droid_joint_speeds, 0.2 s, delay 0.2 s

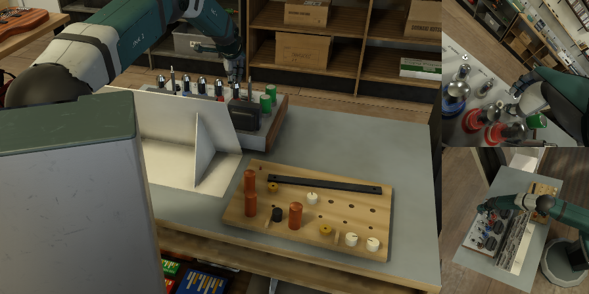R joints 33 75 51 17 0, 706 -402 135, 0 0 -100, 84 -54 0, 27, tips 15 26 125, 24 67 125, 7 67 125. Torso joints 789. Base. Camera -492 -138 767, 80 -14 -59, -20 -98 -3

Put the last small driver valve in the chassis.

[0.08, -0.21, 0.08, 0.11, 0.01, 0.72, 0.000, 0.000, 0.000, 0.000, 0.000, 0.000, 0.000, 0.000, 0.000, -0.001, 0.000, 0.000, 0.00]
